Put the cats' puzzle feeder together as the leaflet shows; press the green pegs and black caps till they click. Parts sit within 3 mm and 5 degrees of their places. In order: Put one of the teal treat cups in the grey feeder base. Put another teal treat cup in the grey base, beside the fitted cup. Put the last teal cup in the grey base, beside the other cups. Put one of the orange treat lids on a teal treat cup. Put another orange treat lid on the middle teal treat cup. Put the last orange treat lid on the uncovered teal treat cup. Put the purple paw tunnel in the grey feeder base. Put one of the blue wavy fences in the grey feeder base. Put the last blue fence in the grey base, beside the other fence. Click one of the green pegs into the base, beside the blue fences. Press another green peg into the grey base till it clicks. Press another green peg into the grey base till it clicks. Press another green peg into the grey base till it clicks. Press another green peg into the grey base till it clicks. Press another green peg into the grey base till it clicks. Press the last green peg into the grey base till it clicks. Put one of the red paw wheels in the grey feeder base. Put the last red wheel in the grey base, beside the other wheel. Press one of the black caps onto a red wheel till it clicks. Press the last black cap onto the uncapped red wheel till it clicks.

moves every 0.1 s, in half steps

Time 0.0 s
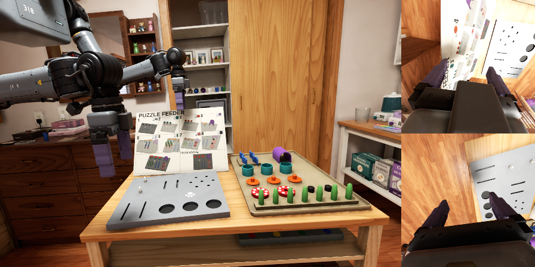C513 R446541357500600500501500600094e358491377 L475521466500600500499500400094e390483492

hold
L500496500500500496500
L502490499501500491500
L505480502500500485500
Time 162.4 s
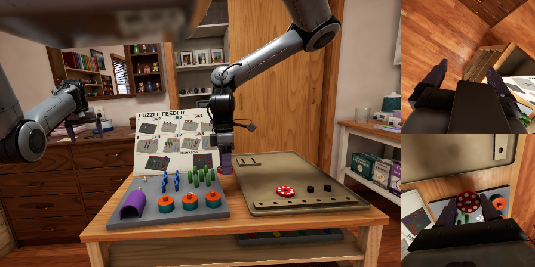C513 R511568401500600500502500400055e578466400 L373544451489595528593500538094e394520351

R400500529
R400500527500498500500
R400500527
R400500529e402508535
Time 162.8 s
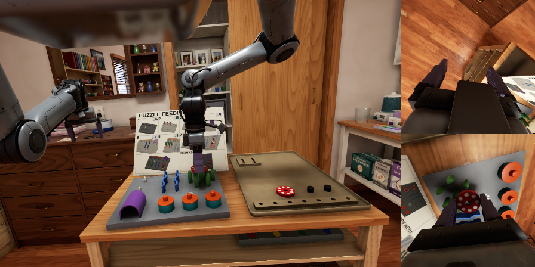C513 R489568407500600500503500400055e557471410 L373544451489595528593500538094e394520351

R400500529500498500500e402504529
R400498529e402502522
R400498527503498501500e396486522
R400498527503496501500e396482516
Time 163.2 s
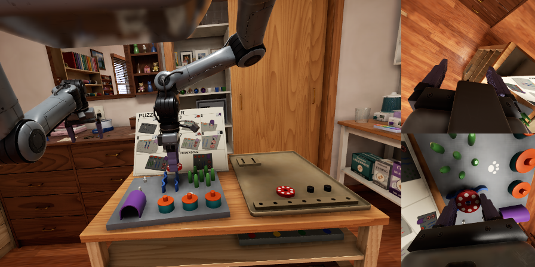C513 R467568414500600500504500400055e534470416 L373544451489595528593500538094e394520351

R402500529e399492505
R402502529500498500500
R406506527500498500500
R425522521
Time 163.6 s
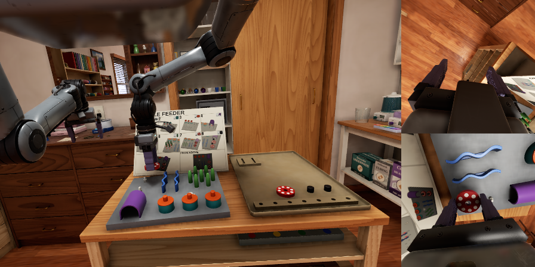C513 R445568420500600500506500400055e511470415 L373544451489595528593500538094e394520351

R450540514
R477542505
R494532502
R501518502
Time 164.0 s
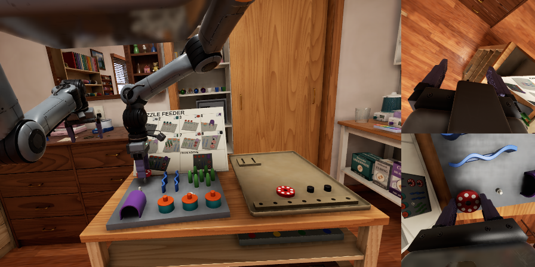C513 R438576422500600500506500400055e502474411 L373544451489595528593500538094e394520351

hold
hold
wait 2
R500502500
R500504500
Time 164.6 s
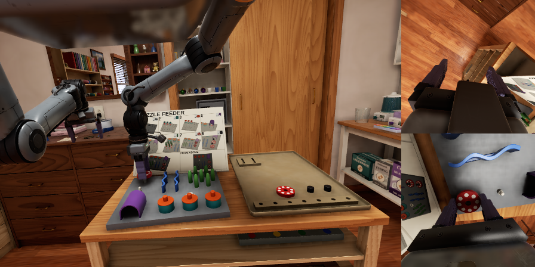C513 R438577422500600500506500400055e502474411 L373544451489595528593500538094e394520351

R500508500
R500510500
R500512500
R502512499
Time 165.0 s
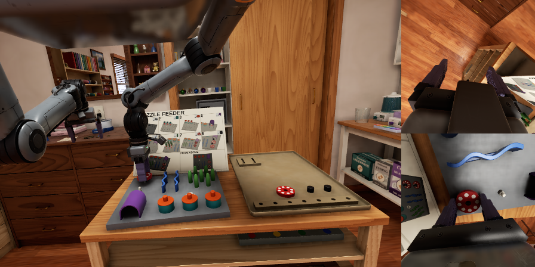C513 R438579422500600500506500400055e501475410 L373544451489595528593500538094e394520351

R502510499
R500510500
R500510500
R500512500
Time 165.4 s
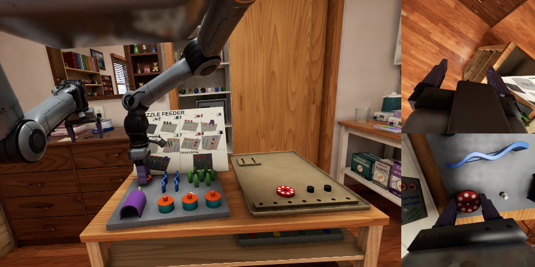C513 R438582422500600500506500400055e501477409 L373544451489595528593500538094e394520351

R500512500
R500508500
hold
hold
R500500500
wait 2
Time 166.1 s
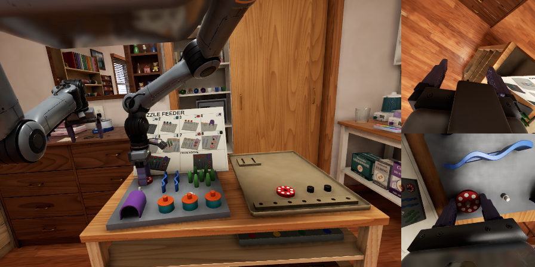C513 R438583422500600500506500400055e501477408 L373544451489595528593500538094e394520351

hold
R500500500500500500510
R500500500500500500508
hold
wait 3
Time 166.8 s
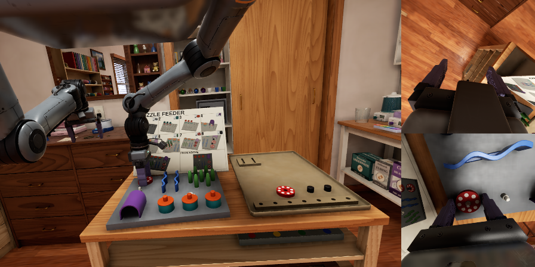C513 R438583422500600500506500400063e501477408 L373544451489595528593500538094e394520351

hold
hold
R500482500
R502462499
R512442498
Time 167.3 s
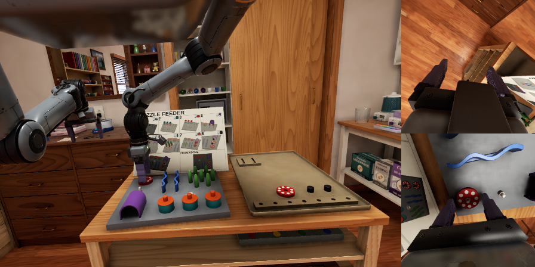C513 R439578421500600500506500400063e502476410 L373544451489595528593500538094e394520351

R531434492
R563450487
R592474479
R607492475498502501500e607492515
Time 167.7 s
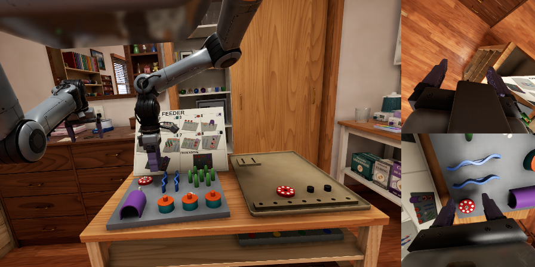C513 R454568418500600500506500400063e518471416 L373544451489595528593499538094e394520351

R607500473498504501507
R607502475
R607502473
R605500475
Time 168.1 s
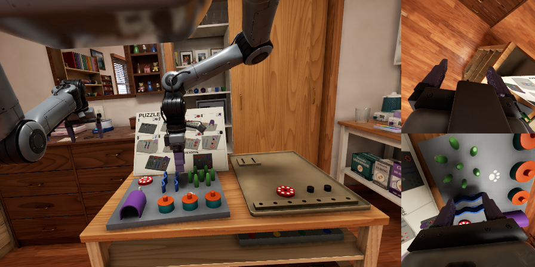C513 R478568412499600500505500400065e542470415 L373544451489595528593499538094e394520351

R605500475499502498500e598486478
R607502475e598482471
R605502475500502500500e599482463
R607500473e601480454
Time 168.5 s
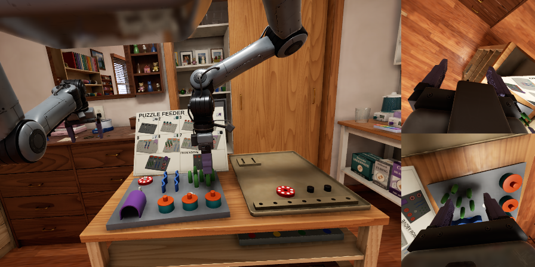C513 R501568407500600500503500400070e565467408 L373544451489595528593499538094e394520351

R605500475500502500500e598480444
R605500475e593476437
R607500473500502500500e591470429
R607500475
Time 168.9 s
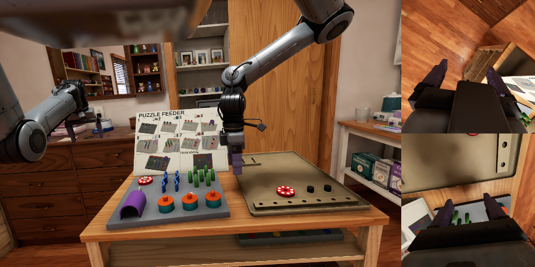C513 R525568401500600500502500400070e586461395 L373544451489595528593499538094e394520351

R605502475500502500500
R605502473
R605502473500502500500
R605508475
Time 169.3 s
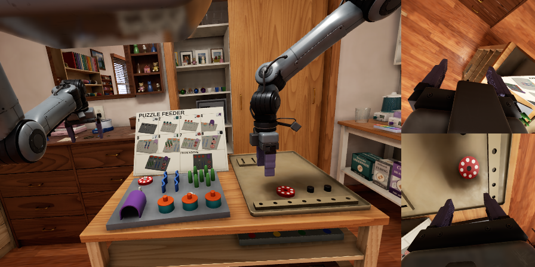C513 R549569395500600500500500400070e602454374 L373544451489595528593499538094e394520351

R598518478500502500500
R568542483
R536562493
R512556498
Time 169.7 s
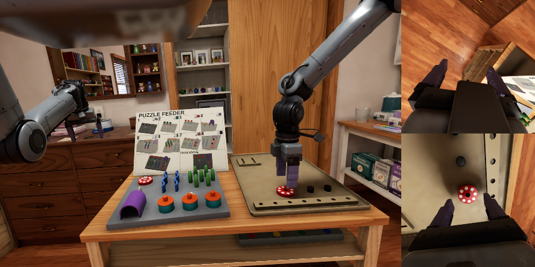C513 R561579392500600500500500400070e606453365 L373544451489595528593500538094e394520351

R504538499
R502518499
hold
R498500501
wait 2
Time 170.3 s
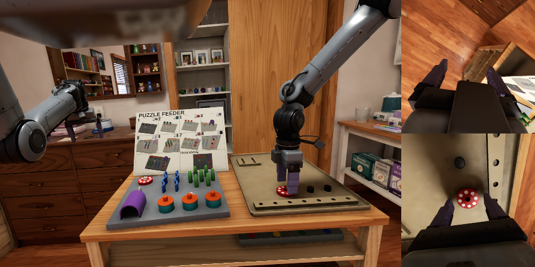C513 R562582392500600500500500400070e605456367 L373544451489595528593500538094e394520351

hold
R498510501e493504513
R497522503e490506522
R497524503e489512518
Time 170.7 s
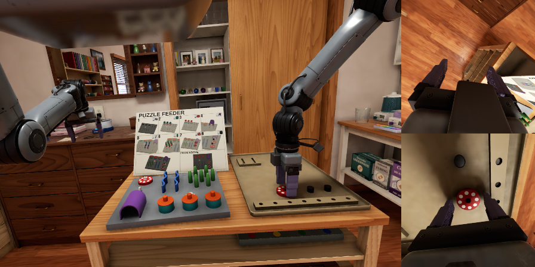C513 R561585393500600500500500400070e604457370 L373544451489595528593500538094e394520351

R498518501
R502510499
hold
hold
R497500499500500500477
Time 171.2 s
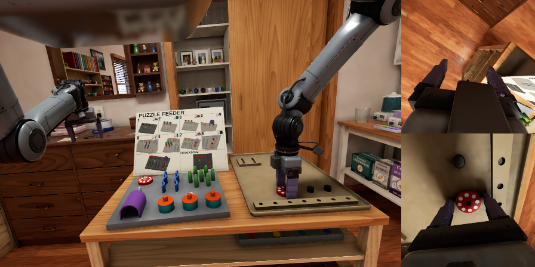C513 R561587393500600500500500400070e603458371 L373544451489595528593500538094e394520351

hold
R500500500
hold
hold
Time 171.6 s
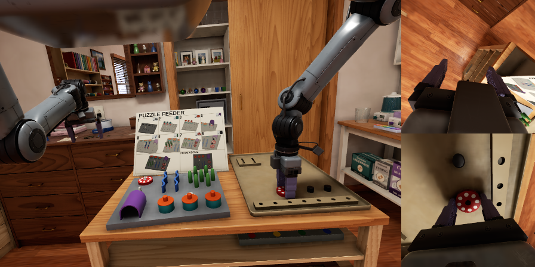C513 R561587393500600500500500400055e603458371 L373544451489595528593500538094e394520351

hold
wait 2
R500482500
R500462500
R500440500
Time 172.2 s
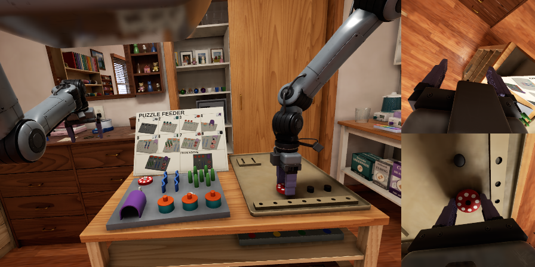C513 R561583393500600500500500400055e604456369 L373544451489595528593500538094e394520351

R490426501
R461430504
R428446506
R406472507497498499500
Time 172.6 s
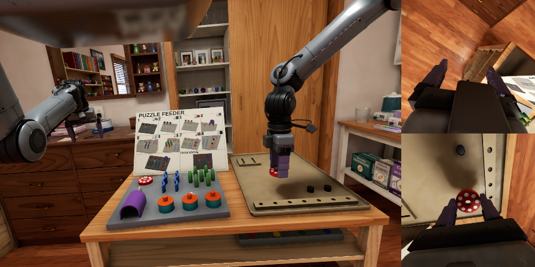C513 R553569393500600501500501400055e606452367 L373544451489595528593499538094e394520351

R396492510e453530590
R394500508500498500500e440532596
R394500508
R393500506500498500500
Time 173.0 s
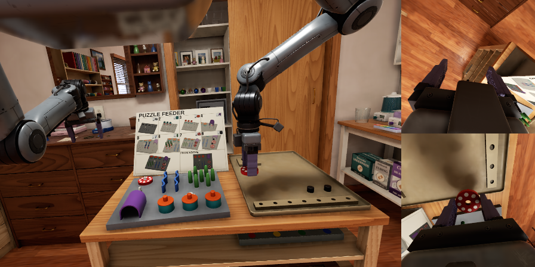C513 R530568395500600500501500400055e593459387 L373544451489596528593500538094e394520351

R393500506
R394500508500498500500
R394500508e400526569
R394500508500498500500e395522560
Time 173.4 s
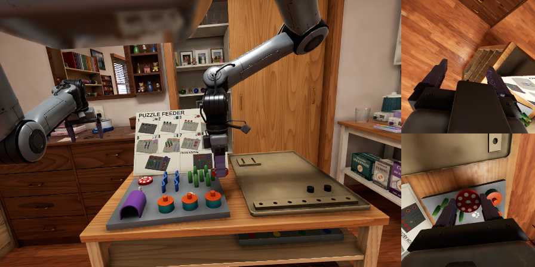C513 R506568397500600500502500400055e572467404 L373544451489595528593500538094e394520351

R394500508e396522549
R395500506500498500500e397522539
R394500508500498500500e396518530
R394498508500498500500e395510525
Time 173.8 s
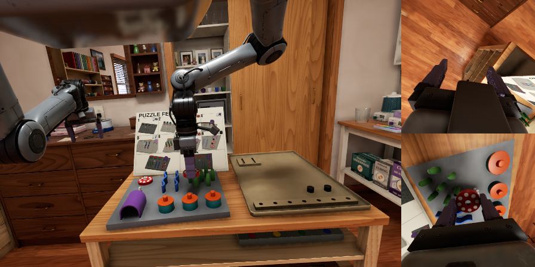C513 R482568399500600500504500400055e549471413 L373544451489595528593500538094e394520351

R394498508500498500500e386492525
R395500508501498502500e388486518
R395500508501498502500
R395500508500498500500
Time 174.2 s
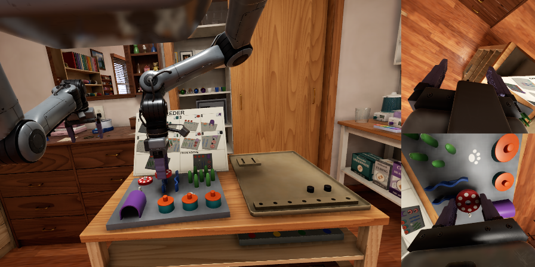C513 R459568400500600500505500400055e524470416 L373544451489595528593500538094e394520351

R397504507500498500500
R418522507
R445540505
R473542502
